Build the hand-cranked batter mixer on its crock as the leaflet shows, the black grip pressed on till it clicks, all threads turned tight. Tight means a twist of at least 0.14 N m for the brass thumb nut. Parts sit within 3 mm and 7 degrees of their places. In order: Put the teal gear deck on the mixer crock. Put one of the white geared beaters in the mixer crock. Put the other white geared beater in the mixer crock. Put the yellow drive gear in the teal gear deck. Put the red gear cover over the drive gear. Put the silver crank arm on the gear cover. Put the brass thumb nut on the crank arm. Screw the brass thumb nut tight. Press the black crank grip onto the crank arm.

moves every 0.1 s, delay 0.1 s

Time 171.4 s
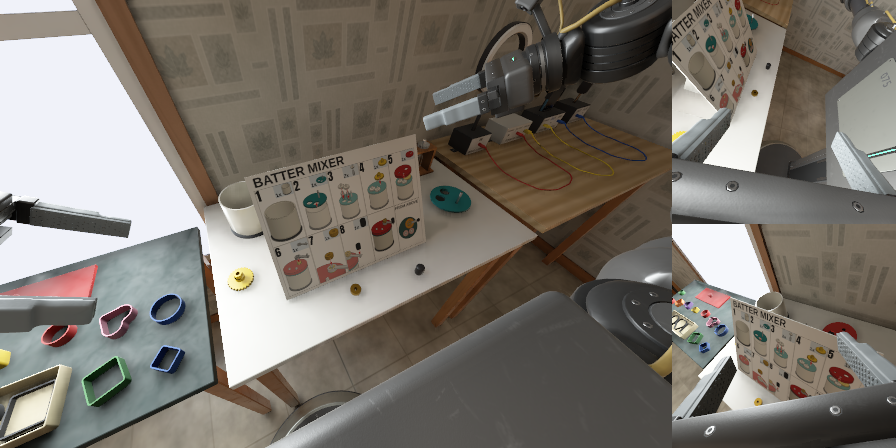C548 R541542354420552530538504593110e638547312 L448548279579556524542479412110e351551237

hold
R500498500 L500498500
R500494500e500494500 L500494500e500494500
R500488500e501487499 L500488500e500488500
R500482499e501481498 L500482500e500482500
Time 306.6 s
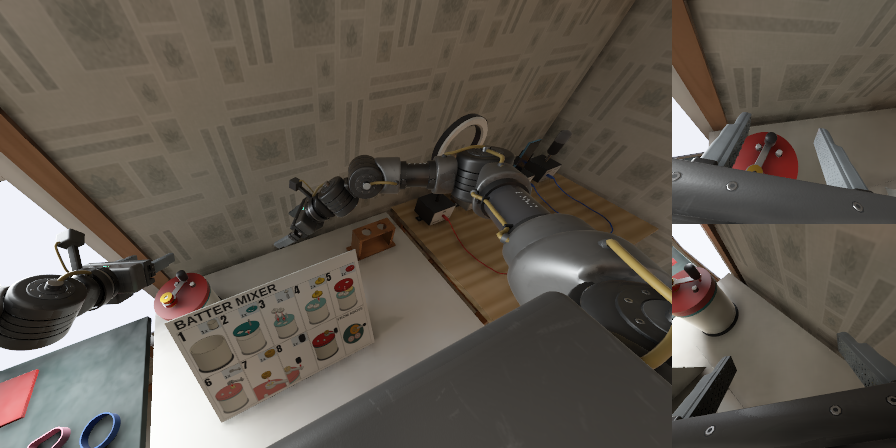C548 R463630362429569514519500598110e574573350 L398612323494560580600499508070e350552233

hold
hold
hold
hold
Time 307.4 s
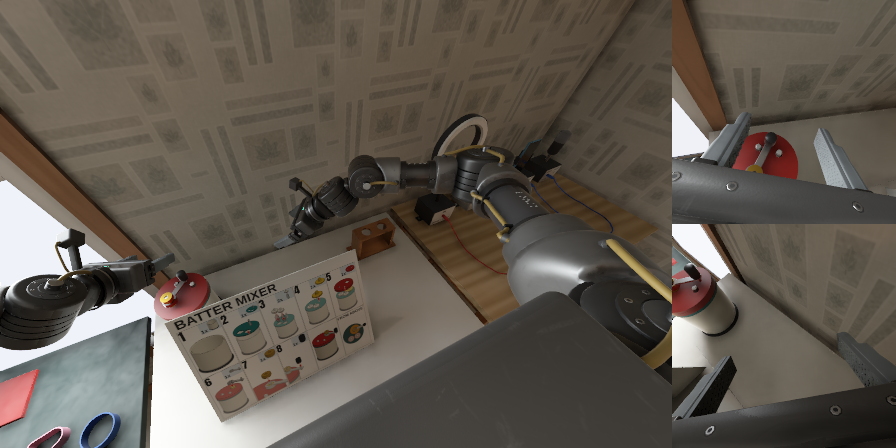C548 R463630362429569514519500598110e574573350 L398612323494560580600499508070e350552233

hold
hold
hold
hold
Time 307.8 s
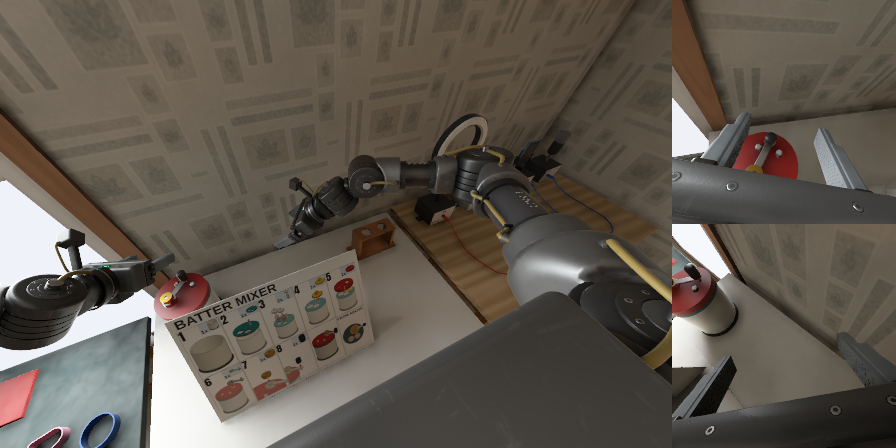C548 R463630362429569514519500598110e574573350 L398612323494560580600499508070e350552233

done
